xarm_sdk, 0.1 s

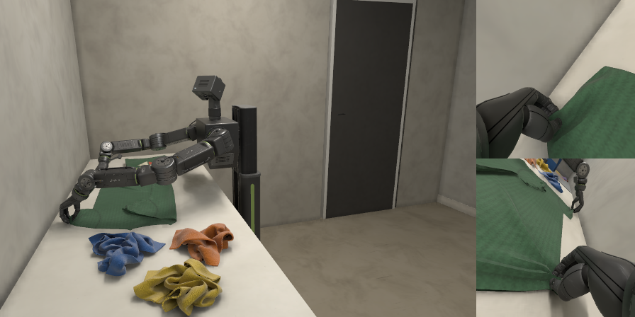R 635 -225 813, 0 0 -100, 30 95 0, 0, tips 12 39 101, 14 52 105, 4 52 105, -10 47 102, -23 49 92. L 720 249 813, 1 -1 -100, -95 31 -1, 0, tips 13 -40 100, 18 -52 105, 4 -50 104, -11 -47 102, -24 -48 92. Base. Camera 421 1654 1372, -28 -93 -24, -96 29 -2
right.set_servo_cartesian([634.5, -224.8, 812.8, 179.8, -0.1, 162.7])
right.set_gripper_position(3)
right.move_thumb(11.5, 38.8, 100.6)
right.move_index(14.1, 51.6, 104.7)
right.move_middle(3.6, 51.9, 105.0)
right.move_ring(-10.2, 47.4, 102.0)
right.move_little(-22.8, 48.8, 91.6)
left.set_servo_cartesian([720.2, 249.1, 813.1, -179.5, -0.2, -108.1])
left.set_gripper_position(0)
left.move_thumb(13.2, -40.4, 99.8)
left.move_index(17.7, -51.6, 105.0)
left.move_middle(3.9, -50.2, 104.2)
left.move_ring(-10.6, -46.6, 102.4)
left.move_little(-23.6, -48.3, 91.8)
base.move(0.0, 0.0, 0.0)

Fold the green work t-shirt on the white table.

right.set_servo_cartesian([635.1, -224.0, 809.7, 180.1, -0.2, 162.7])
right.set_gripper_position(0)
right.move_thumb(17.5, 66.8, 82.6)
right.move_index(16.3, 29.5, 95.4)
right.move_middle(3.6, 39.9, 100.0)
right.move_ring(-10.2, 45.4, 102.0)
right.move_little(-22.8, 47.8, 91.6)
left.set_servo_cartesian([719.7, 250.6, 809.2, -179.9, -0.2, -108.1])
left.move_thumb(18.1, -65.0, 82.8)
left.move_index(16.8, -29.2, 94.9)
left.move_middle(4.1, -40.9, 100.1)
left.move_ring(-10.6, -46.1, 102.4)
left.move_little(-23.5, -47.9, 91.8)
base.move(-0.2, -0.1, 0.0)
